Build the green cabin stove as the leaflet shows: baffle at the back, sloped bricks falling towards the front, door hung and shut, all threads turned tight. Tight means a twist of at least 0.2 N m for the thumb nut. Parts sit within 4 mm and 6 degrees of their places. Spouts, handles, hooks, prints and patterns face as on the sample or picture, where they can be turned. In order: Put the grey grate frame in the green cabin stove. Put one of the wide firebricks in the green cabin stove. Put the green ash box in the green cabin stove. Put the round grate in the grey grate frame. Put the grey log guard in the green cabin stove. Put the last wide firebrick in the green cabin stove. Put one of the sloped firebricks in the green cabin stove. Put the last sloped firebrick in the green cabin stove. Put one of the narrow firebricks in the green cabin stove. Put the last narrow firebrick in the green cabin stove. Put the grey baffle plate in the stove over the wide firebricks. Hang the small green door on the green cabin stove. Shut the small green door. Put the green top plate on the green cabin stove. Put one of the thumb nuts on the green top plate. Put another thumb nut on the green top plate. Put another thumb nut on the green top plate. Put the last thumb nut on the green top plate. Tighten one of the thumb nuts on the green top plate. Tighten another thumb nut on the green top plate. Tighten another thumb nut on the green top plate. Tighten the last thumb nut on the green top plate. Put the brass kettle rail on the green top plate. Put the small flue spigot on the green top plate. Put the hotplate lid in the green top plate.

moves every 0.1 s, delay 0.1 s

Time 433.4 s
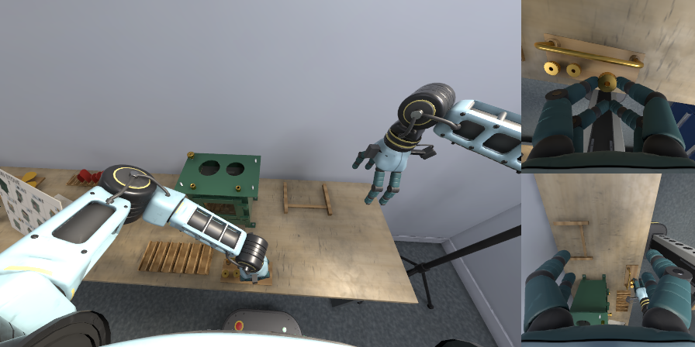C550 R575604324498600499496499400101t519441631i519559631m481559631r481441631e621550262 L497675283500600501599500513018t519516631i519482631m481496627r481507628e433580296

L500433521t500493498i500512496r500499500e486457508
L501433523499500500500i500511496m500500501r500501500
L500435525t500493498
L500438530
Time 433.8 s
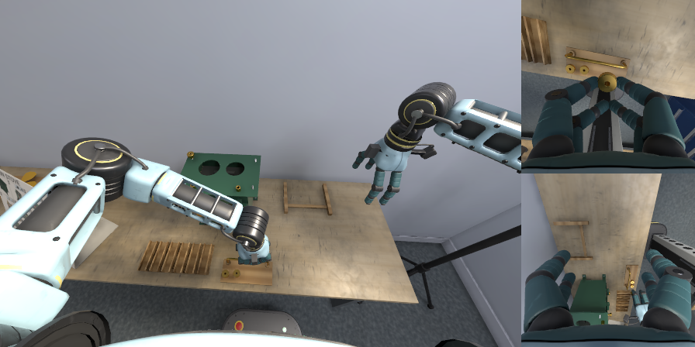C550 R575604324498600499496499400101t519441631i519559631m481559631r481441631e621550262 L497653290500600501599500513019t519516631i519481631m481494627r481508628e428566299

L499441537t500494498i500510497m500499500
L499446544r500501500
L498452550i500509497
L498457554
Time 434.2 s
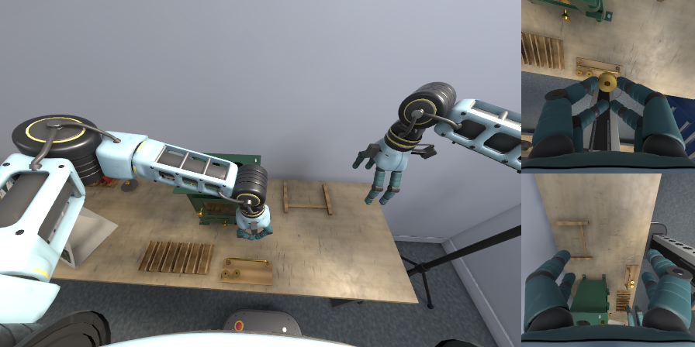C550 R575604324498600499496499400101t519441631i519559631m481559631r481441631e621550262 L497632302500600500599500513019t519516631i519481631m481493628r481509628e424555299

L498461556i500510497
L498470550t500493498i500512496m500501499r500499500
L498484539m500502499r500498500
L498495525
